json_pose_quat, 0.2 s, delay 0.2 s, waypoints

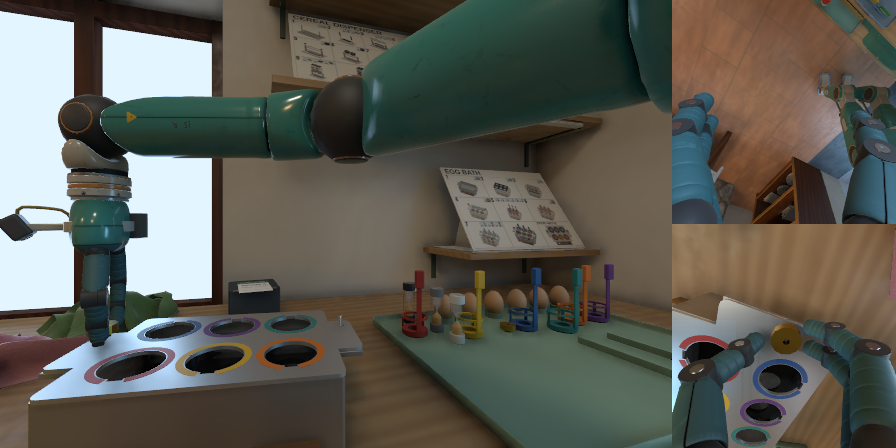R 603 -111 111, 0 -1 -100, 98 -22 1, 37, tips 0 -28 146, 12 26 146, -12 27 147. L 246 470 242, 0 0 -100, 0 -100 0, 126, tips 0 75 145, 12 -74 147, -12 -74 147. Base. Head -46 0. Camera 167 -65 230, 70 -72 0, -72 -70 0
{"right": {"position": [0.603, -0.111, 0.111], "rotation": [0.004, 0.780, 0.626, -0.001], "gripper": 0.037, "thumb": [0.000, -0.028, 0.146], "index": [0.012, 0.026, 0.146], "middle": [-0.012, 0.027, 0.147]}, "left": {"position": [0.246, 0.470, 0.242], "rotation": [0.001, 1.000, 0.000, 0.002], "gripper": 0.126, "thumb": [0.000, 0.075, 0.145], "index": [0.012, -0.074, 0.147], "middle": [-0.012, -0.074, 0.147]}, "base": [0.000, 0.000, 0.000], "head": [-0.802, 0.000]}

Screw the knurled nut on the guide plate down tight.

{"right": {"position": [0.603, -0.112, 0.111], "rotation": [0.003, 0.485, 0.875, -0.004], "gripper": 0.026, "thumb": [0.000, -0.021, 0.146], "index": [0.012, 0.020, 0.147], "middle": [-0.012, 0.020, 0.147]}, "left": {"rotation": [0.000, 1.000, 0.000, 0.000]}}
